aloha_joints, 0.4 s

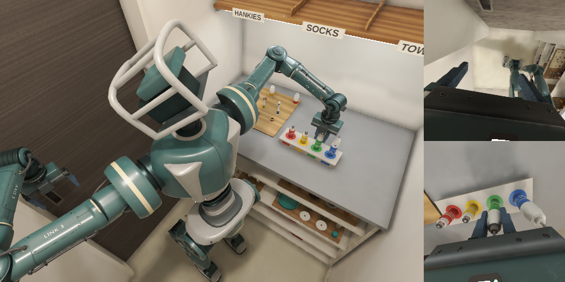R joints 112 73 84 109 -91 -74 -98, -171 -541 107, 1 0 -100, -99 -10 -1, 27. L joints 24 103 -14 123 -74 92 -151, 312 403 251, 0 0 -100, 0 -100 0, 110. Torso joints 397. Base. Camera -374 241 943, 51 -40 -76, -69 -72 -9
[0.422, 1.805, -0.240, 2.152, -1.288, 1.609, -2.630, 1.00, 1.956, 1.279, 1.474, 1.897, -1.586, -1.290, -1.713, 0.24, 0.397, 0.000, 0.000, 0.000]

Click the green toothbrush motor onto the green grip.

[0.419, 1.804, -0.226, 2.158, -1.285, 1.617, -2.620, 1.00, 1.971, 1.299, 1.507, 1.878, -1.574, -1.247, -1.713, 0.01, 0.396, 0.000, 0.000, 0.000]
